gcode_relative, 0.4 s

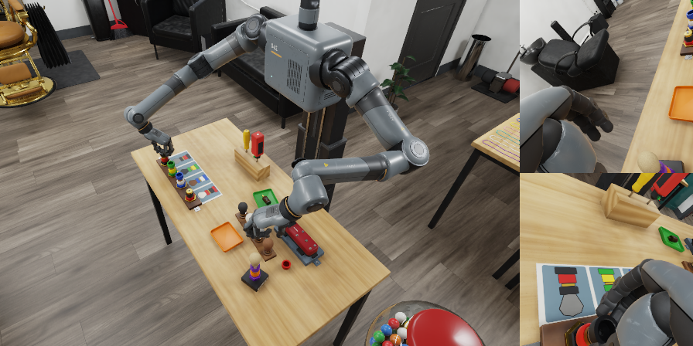R 508 -387 86, 8 -7 -99, -73 67 -10, 29, tips 17 21 123, 25 66 125, 6 68 125, -13 40 67. L 469 370 288, 0 0 -100, -76 65 0, 58, tips 17 -10 124, 27 -84 125, 6 -85 125, -13 -40 66. Base. Camera 813 811 1064, -42 -59 -69, -82 57 1

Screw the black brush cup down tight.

T1 G91 G1 X1.6 Y1.1 Z-2.6 A-0.2 B0.0 C-33.4 S8.7
T1 M100 (thumb) 3.9 34.8 -11.1
T1 M100 (index) -1.3 -12.0 -3.9
T1 M100 (middle) 0.0 -17.5 -6.1
T1 M100 (ring) 0.2 0.0 -2.7
T2 G91 G1 X0.0 Y0.0 Z0.0 A0.0 B0.0 C0.0 S58.2
